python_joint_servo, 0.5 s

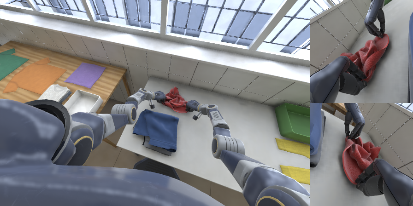R joints 4 39 -8 16 66 -40 -95, 585 -108 797, 9 10 -99, 62 77 13, 0, tips 14 40 125, 22 50 125, 5 42 122, -12 47 121, -28 49 110. L joints 2 42 14 7 61 -41 -111, 598 106 800, 15 -17 -97, -62 75 -23, 0, tips 15 -37 124, 21 -51 126, 4 -50 125, -13 -47 121, -28 -49 109. Torso joints 774. Base. Head 17 59. Camera 99 20 1619, 49 15 -86, 29 -96 0
right.servo_j([0.067, 0.674, -0.145, 0.276, 1.155, -0.700, -1.666])
right.gripper.move(0.000)
right.move_thumb(0.014, 0.040, 0.125)
right.move_index(0.022, 0.050, 0.125)
right.move_middle(0.005, 0.042, 0.122)
right.move_ring(-0.012, 0.047, 0.121)
right.move_little(-0.028, 0.049, 0.110)
left.servo_j([0.041, 0.735, 0.247, 0.126, 1.062, -0.714, -1.932])
left.gripper.move(0.000)
left.move_thumb(0.015, -0.037, 0.124)
left.move_index(0.021, -0.051, 0.126)
left.move_middle(0.004, -0.050, 0.125)
left.move_ring(-0.013, -0.047, 0.121)
left.move_little(-0.028, -0.049, 0.109)
torso.move(0.774)
base.move(0.000, 0.000, 0.000)
head.move(0.295, 1.028)

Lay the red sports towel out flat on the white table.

right.servo_j([0.146, 0.414, -0.168, 0.828, 0.995, -0.738, -1.307])
right.move_thumb(0.019, 0.072, 0.108)
right.move_index(0.018, 0.030, 0.116)
right.move_middle(0.005, 0.038, 0.120)
left.servo_j([0.019, 0.546, 0.145, 0.651, 0.903, -0.923, -1.557])
left.move_thumb(0.019, -0.069, 0.108)
left.move_index(0.019, -0.030, 0.116)
left.move_middle(0.005, -0.041, 0.120)
left.move_ring(-0.012, -0.047, 0.121)
